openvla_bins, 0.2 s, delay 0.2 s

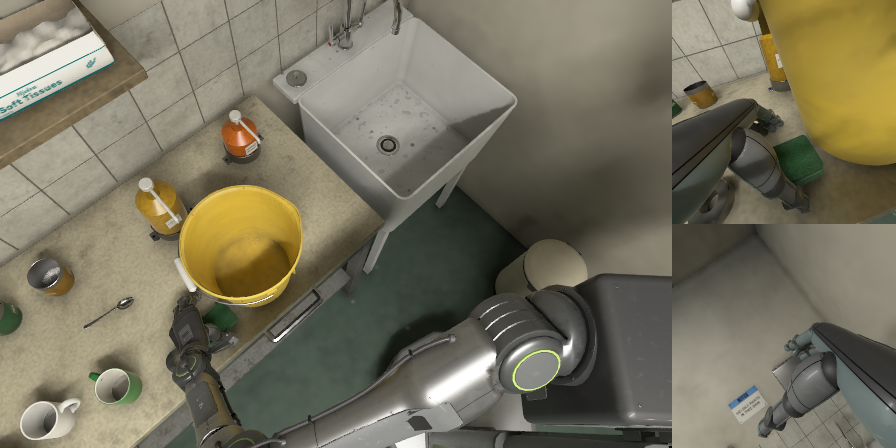R 491 -514 629, -100 -3 3, 3 -100 -1, 114, tips 18 -13 147, 25 124 148, 5 125 149, -15 125 145, -33 123 122. L -316 240 1219, 17 7 98, 68 72 -17, 114, tips 18 13 147, 25 -125 148, 4 -124 149, -15 -126 145, -33 -121 123. Camera 2111, 5 -38 -92

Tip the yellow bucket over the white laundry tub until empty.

128 128 128 128 128 128 255 128 128 128 128 128 128 128 128 128 128 128 128 128 128 128 127 128 128 128 128 128 255 128 128 128 128 128 128 128 128 128 128 128 128 128 128 128
